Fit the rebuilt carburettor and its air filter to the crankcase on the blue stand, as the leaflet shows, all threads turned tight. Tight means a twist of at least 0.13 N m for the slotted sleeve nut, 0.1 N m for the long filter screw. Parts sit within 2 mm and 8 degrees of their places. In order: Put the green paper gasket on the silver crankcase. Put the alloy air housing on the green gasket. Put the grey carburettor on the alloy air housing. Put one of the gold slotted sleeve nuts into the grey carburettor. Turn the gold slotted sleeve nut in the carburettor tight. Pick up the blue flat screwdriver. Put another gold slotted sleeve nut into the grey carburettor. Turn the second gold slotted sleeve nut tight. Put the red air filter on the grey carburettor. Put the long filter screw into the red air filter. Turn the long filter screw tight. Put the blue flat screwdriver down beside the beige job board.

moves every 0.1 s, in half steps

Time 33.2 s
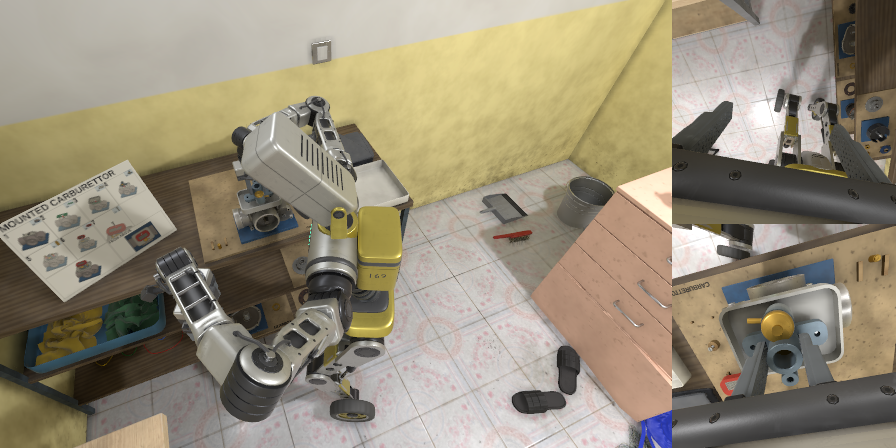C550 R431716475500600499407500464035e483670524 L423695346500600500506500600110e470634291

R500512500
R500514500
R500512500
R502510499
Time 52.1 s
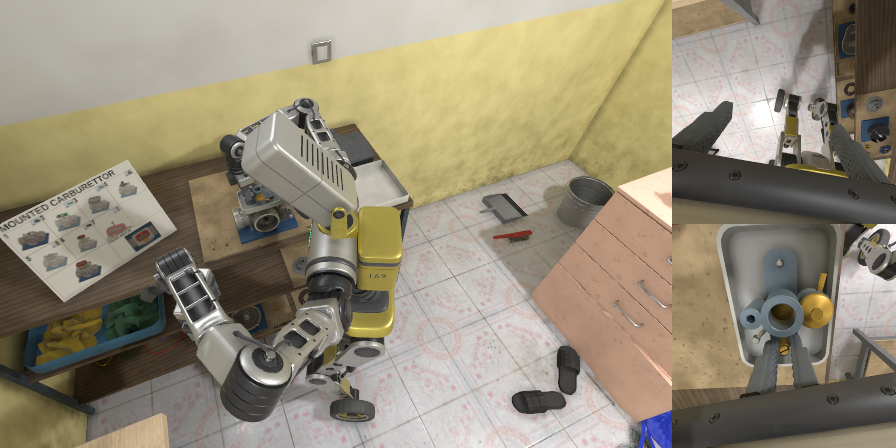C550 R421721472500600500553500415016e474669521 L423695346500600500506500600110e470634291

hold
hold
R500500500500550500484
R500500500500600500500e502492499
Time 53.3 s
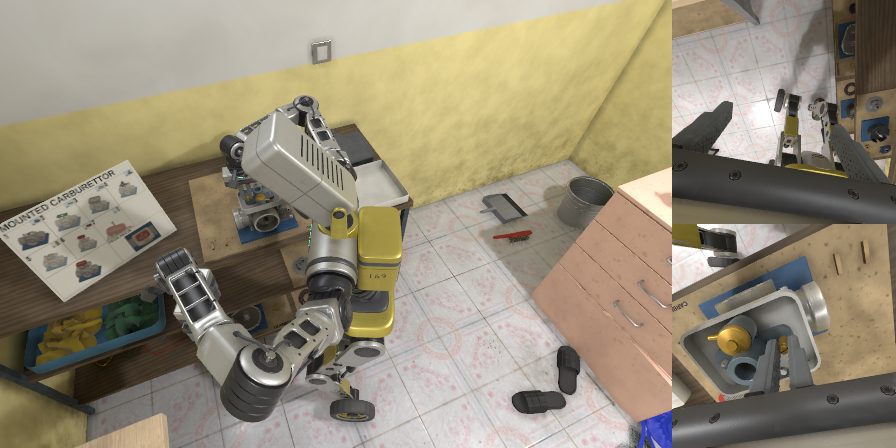C550 R421721472500600501400500490011e474667521 L423695346500600500506500600110e470634291

R502500499500620500500
R500500500501618502500e502490499
R500500500501618502500
R500500500500618500500
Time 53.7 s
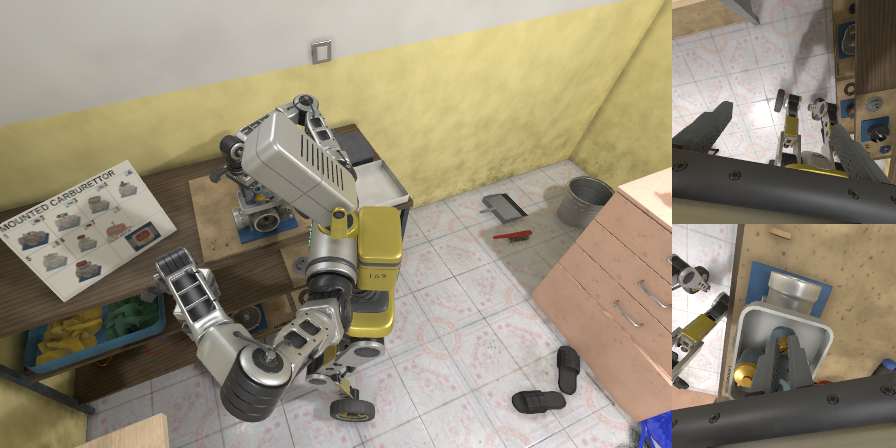C550 R421721472500600501430500571011e474666520 L423695346500600500506500600110e470634291

R500500500498618501500e502494499
R500500500501620502500
R500500500501620502500
R500500500500618500500e502494499
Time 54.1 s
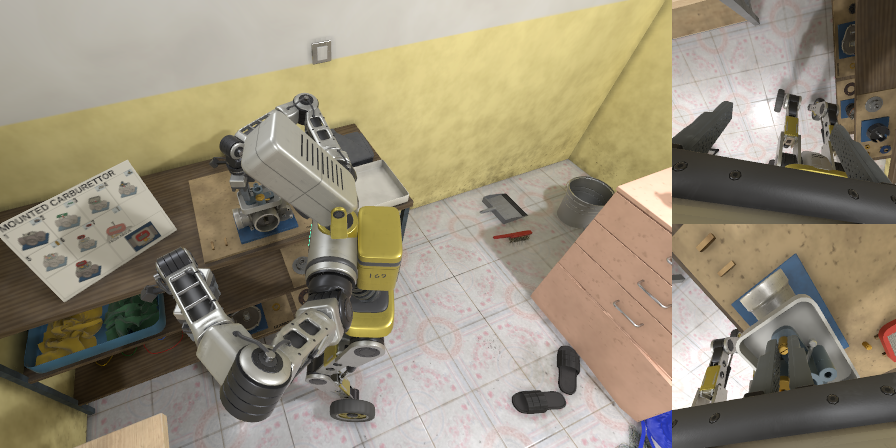C550 R421721472500600501512499599011e474665520 L423695346500600500506500600110e470634291

R500500500500618500500
R500500500500620500500
R500500500501620502500e500492497
R500500500501618502500
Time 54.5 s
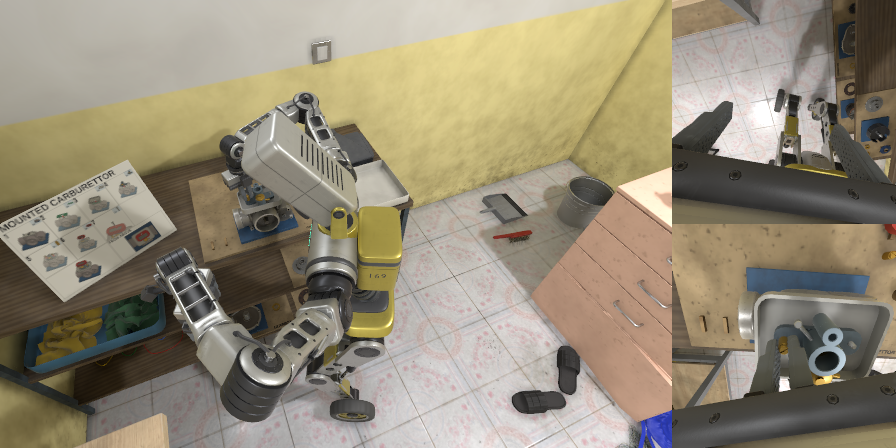C550 R421721471500600501585500553011e474663520 L423695346500600500506500600110e470634291

R500500500500618500500
R500500500500618500500e502492499
R500500500500620500500
R500500500500612500500e504488499
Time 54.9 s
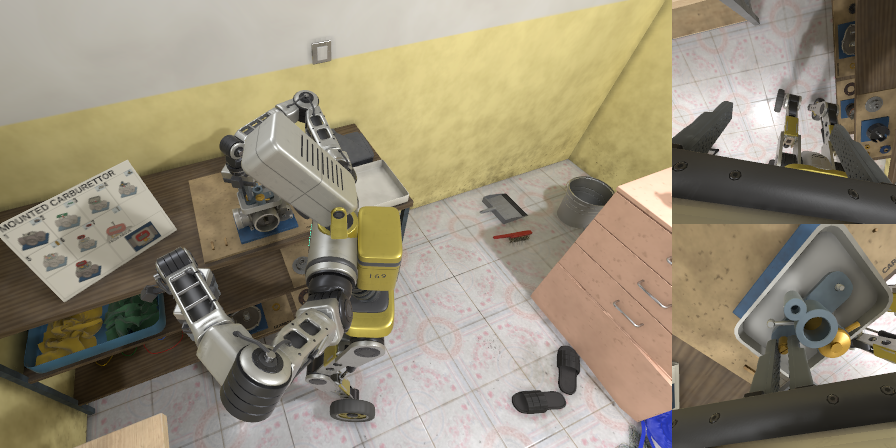C550 R421721471500600500597500478011e475662520 L423695346500600500506500600110e470634291

R500500500500570500500
hold
hold
hold
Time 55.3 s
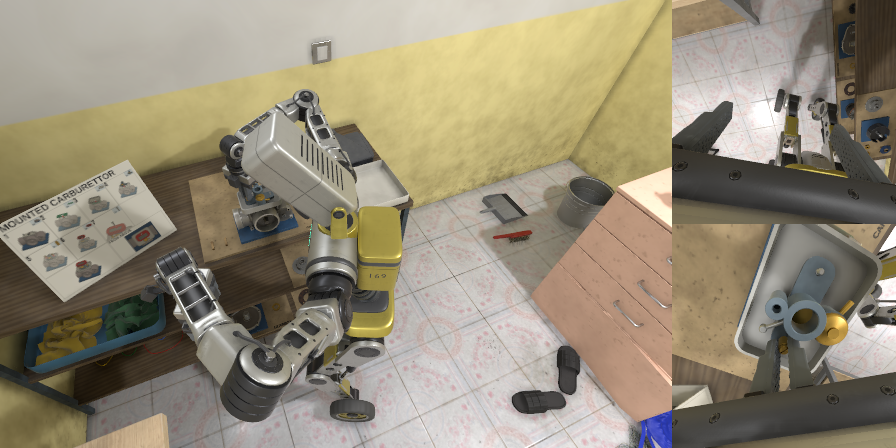C550 R421721471500600500586500449011e475661519 L423695346500600500506500600110e470634291

R500500500500450500510
R500500500500400500505
R500500500500384500500
R501500502500382500500e501504502
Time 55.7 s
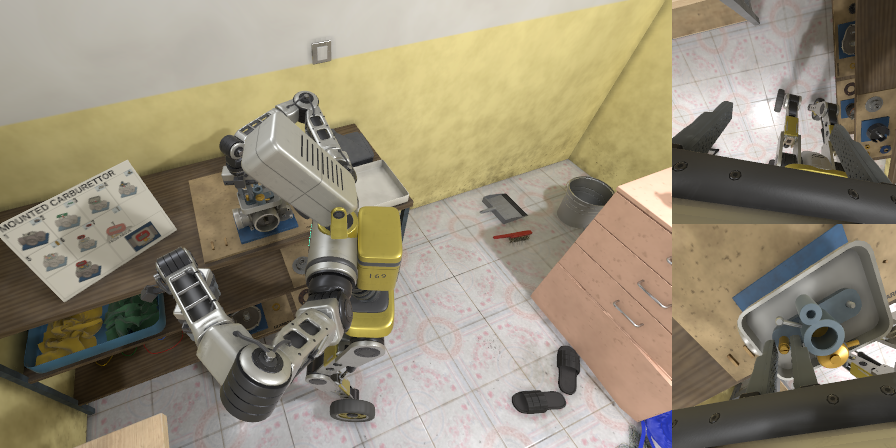C550 R421721471500600500599500516016e474663520 L423695346500600500506500600110e470634291

R501500502500380500500
R500498500500382500500
R500500500500382500500
R500500500500380500500e500502500
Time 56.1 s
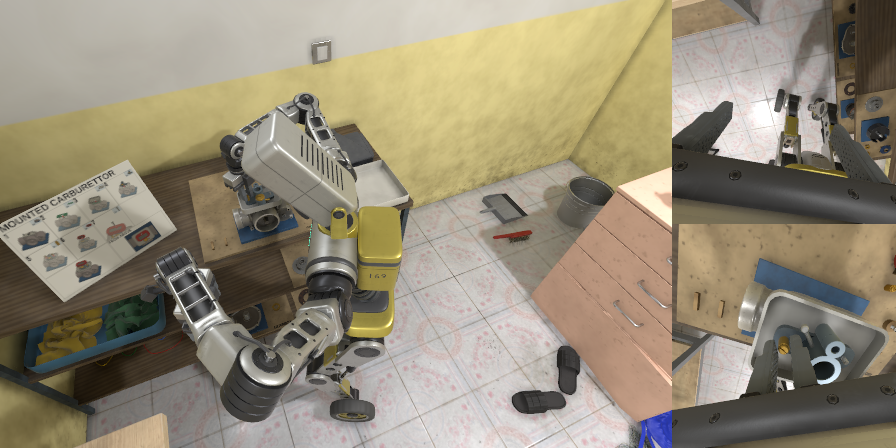C550 R421721472500600500549500587016e474664520 L423695346500600500506500600110e470634291

R500500500500380500500
R500500500500382500500
R500500500500382500500
R500500500500382500500e500500500
